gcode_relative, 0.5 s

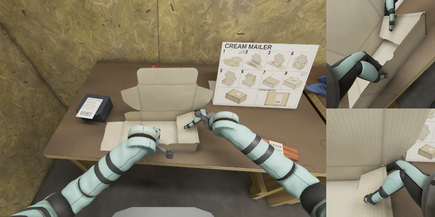R 509 -116 839, 14 64 -76, 91 -39 -16, 81, tips 16 -7 103, 17 92 103, 3 87 105. L 392 28 836, -9 0 -100, -98 15 9, 0, tips 14 -31 105, 18 -40 105, 5 -39 102. Base. Head 0 45. Camera 121 -2 1392, 63 0 -77, 0 -100 0

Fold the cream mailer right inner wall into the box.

T1 G91 G1 X-18.1 Y-15.5 Z-8.9 A-24.4 B-0.4 C-20.8 S72.1
T1 M100 (thumb) -0.7 8.6 3.0
T1 M100 (index) 0.5 -1.1 0.1
T1 M100 (middle) 0.9 -2.2 -0.3
T2 G91 G1 X-0.1 Y0.4 Z0.0
